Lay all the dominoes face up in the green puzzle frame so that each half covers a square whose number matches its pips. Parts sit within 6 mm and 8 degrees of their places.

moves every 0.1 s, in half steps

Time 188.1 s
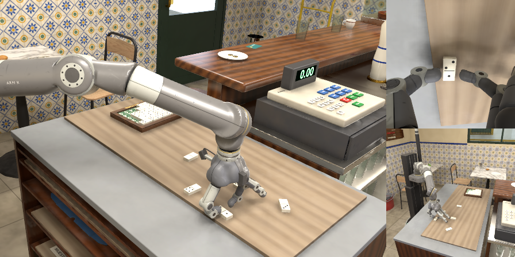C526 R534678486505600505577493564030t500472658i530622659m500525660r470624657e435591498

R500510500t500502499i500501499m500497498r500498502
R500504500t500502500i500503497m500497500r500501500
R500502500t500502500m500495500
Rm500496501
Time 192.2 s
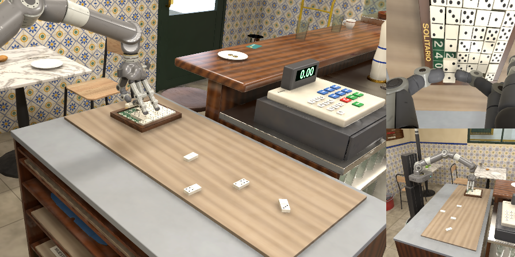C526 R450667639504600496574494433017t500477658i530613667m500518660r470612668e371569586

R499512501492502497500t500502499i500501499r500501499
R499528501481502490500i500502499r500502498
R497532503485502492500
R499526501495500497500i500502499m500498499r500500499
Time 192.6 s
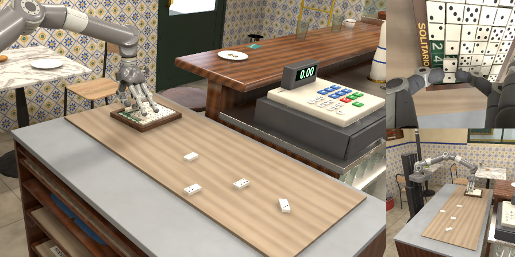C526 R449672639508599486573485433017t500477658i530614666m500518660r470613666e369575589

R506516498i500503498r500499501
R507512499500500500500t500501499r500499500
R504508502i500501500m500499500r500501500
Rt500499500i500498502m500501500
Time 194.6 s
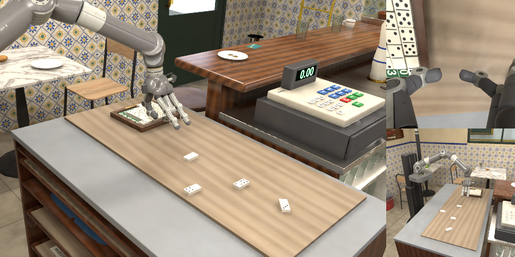C526 R482667602514599496571487431031t500472658i530618663m500526661r470625657e383564577

R579494406506502495500
R581496404506500495500
R581498407509500495500
R581498407509502495500
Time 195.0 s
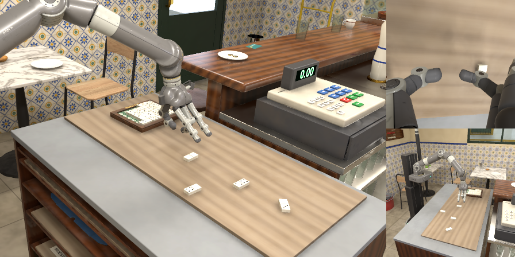C526 R501666581518598501570488430031t500472658i530618663m500526661r470625657e396562567

R581498407507502493500e555510454
R579502406506502495500
R579502406507502496500
R581504404509500495500
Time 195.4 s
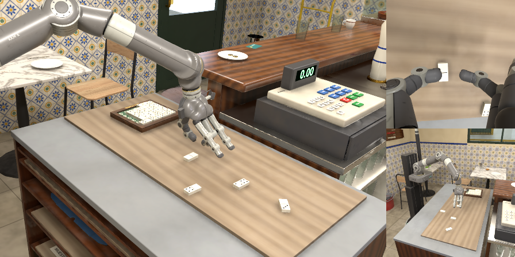C526 R519667560520598506569490428031t500472658i530618663m500526661r470625657e410566554

R581506404507500493500
R578508407507502493500
R579508408509502495500
R581508407509500495500
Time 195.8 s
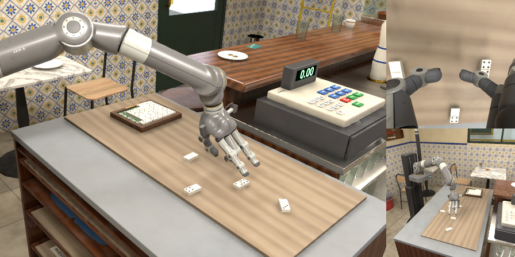C526 R537668539524596512568492428031t500472658i530618663m500526661r470625657e423574537

R581510407509500495500
R566512423507502493500
R549512443506502495500
R529506472
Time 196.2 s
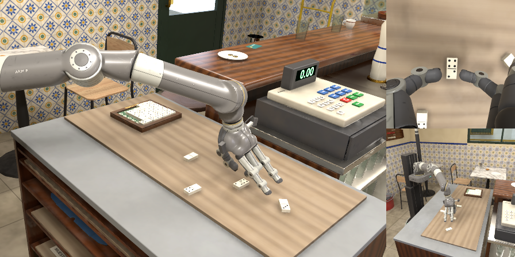C526 R550671524526595516568494427031t500472658i530618663m500526661r470625657e433590518

hold
R501500501
hold
hold
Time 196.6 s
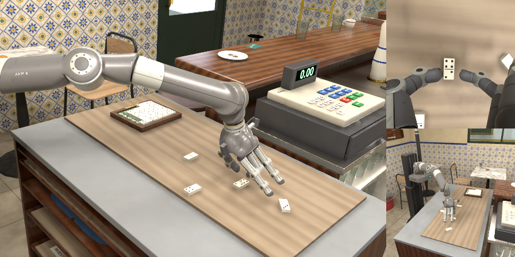C526 R550671524527595516568493427031t500472658i530618663m500526661r470625657e434593516

R500516500497500497500
R499534501496498496500
R499536501
R500532500497500497500t500504500i500507494m500497499
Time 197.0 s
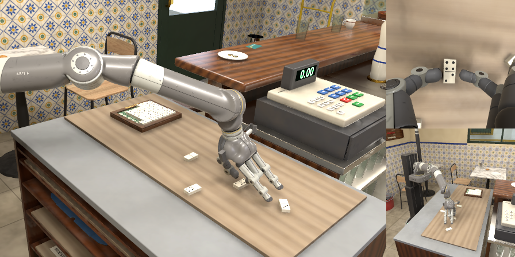C526 R550676524529595515568491428031t500472658i530618663m500526661r470625657e434593518

R499522499t500506500m500494499
R499512501
Rm500495500
Rt500502500m500496500
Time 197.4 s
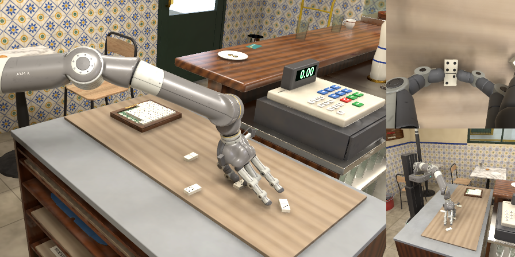C526 R550680523530595514568489427020t500477658i530625657m500520660r470625657e433593520

R500500500t500497500m500500501
Rt500499499i500499501m500498499r500498502
Rt500501499i500495504m500496498r500493506
Ri500492507
Rt500503499i500492507m500495498r500492506
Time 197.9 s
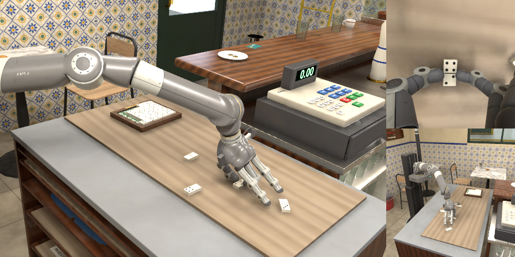C526 R550680523530595514568489427019t500477657i530621661m500519659r470620661e433593520

R500492500i500492506m500496499r500492506
R499480501500498500500r500492506
R486472518496488501500i500496503r500492505
R469472541490474501500i500495503m500498499r500493504
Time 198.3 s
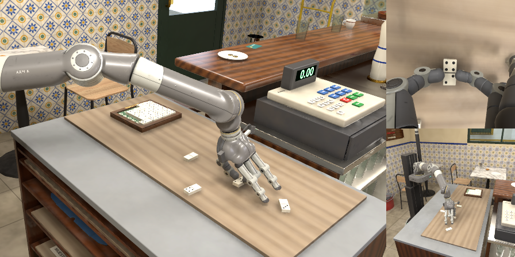C526 R550677524529595514569489429018t500477657i530613667m500518660r470612667e433590521

R449476572486458502500i500496502m500497499r500496502e471442561
R431480594482442500500i500498501e461434574
R423482600480436502500t500503499i500497501m500496499r500499501e456438571
R420484603480434504500i500496502
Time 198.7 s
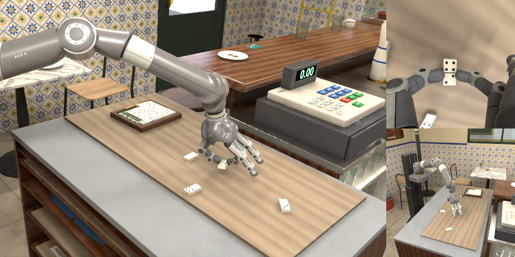C526 R535672544524596512592482466018t500477657i530609669m500518660r470607670e425575536

R421488604481432506500r500498501
R421494604483432505500
R422498601486434505500
R420502603486434505500
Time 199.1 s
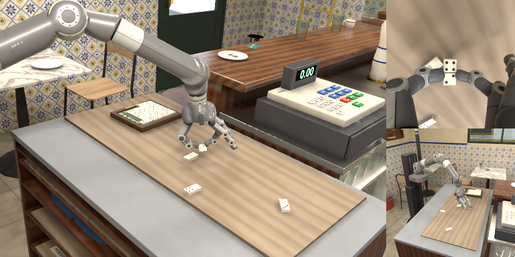C526 R517670567515598510597483519018t500477658i530605671m500518660r470605671e415567546

R422506601487432506500
R423508603490432506500
R435512584491446505500
R452516561494460505500
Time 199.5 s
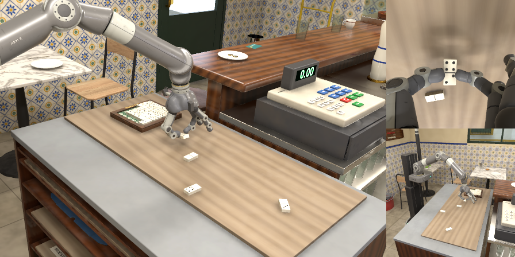C526 R502672586509599507579489561018t500477658i530605671m500518660r470605671e409564554

R474526534498478504500
R492534509e502518511
R500528500500500500500r500501500
R500516500t500502499i500502499m500497498r500503499
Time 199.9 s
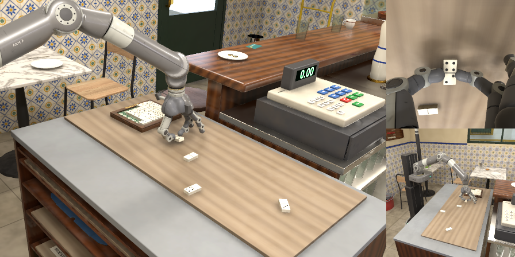C526 R497678593506600506569492572018t500477658i530605671m500518660r470605671e409568557

Rt500502500i500503498r500504498
Ri500504498
R500490500r500502498
R499476501500498500500
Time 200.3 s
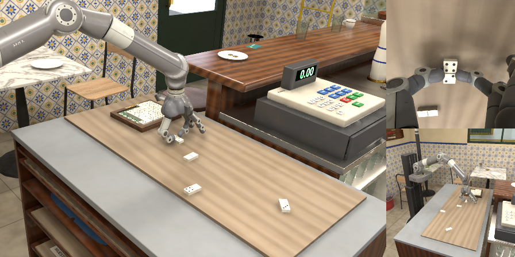C526 R497679593506600506569491571018t500477658i530609669m500518660r470609669e409568557

R486456518499486499500
R466442540496468498500
R442452570492446497500
R422474590489428496500
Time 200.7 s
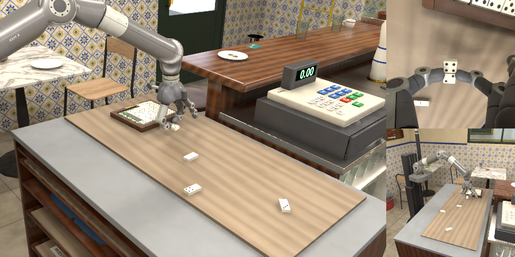C526 R490668601507600505549493587017t500477658i530610668m500518660r470609668e403561559

R415490600487420498500
R415492600486420499500t500502499
R415492600486420499500t500503498i500499500m500496498r500500501
R413494601487420501500i500498501r500498502
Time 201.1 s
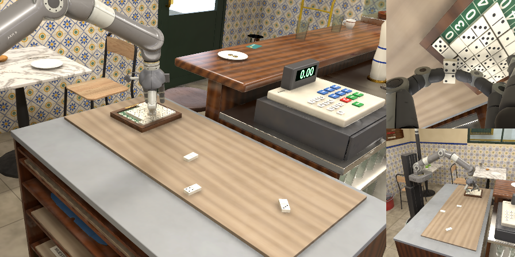C526 R470666624507600499489502599017t500477658i530609669m500518660r470610668e394560567

R413496601487418501500i500497502r500497502
R415498597487420501500e465530547
R428504582490434504500
R448512559493452504500i500498501r500499501
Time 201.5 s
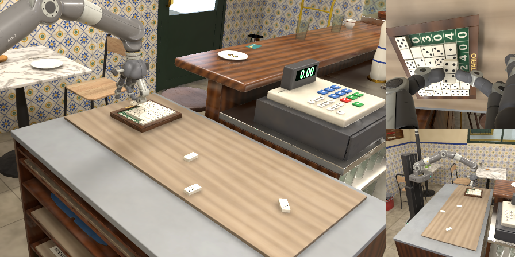C526 R454666643508599494439510579017t500477658i530607670m500518660r470607670e387566576

R474510531496474501500
R492502509499492501500
Rt500502499i500501499m500497499
R501500499i500503498r500502499
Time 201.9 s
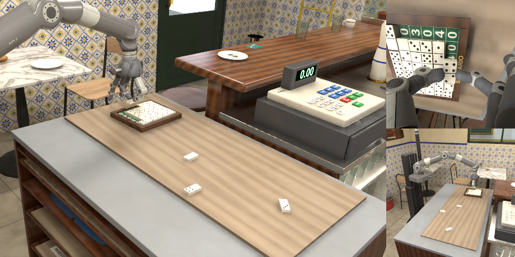C526 R449667649508599492426511567017t500478658i530605671m500518660r470606671e387570578

Ri500504498r500503498
R499510499503500497500
R499522496504500496500i500503499r500503498
R499524496504500499500i500502499
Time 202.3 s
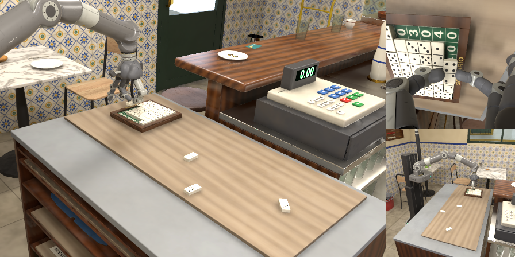C526 R448670648510599494427511567018t500478658i530610669m500518660r470609669e386568578

R499520499i500502499r500502498
R501512499501500499500i500502498r500502498
R503506497i500502498r500503498
R504506499i500502498r500503498
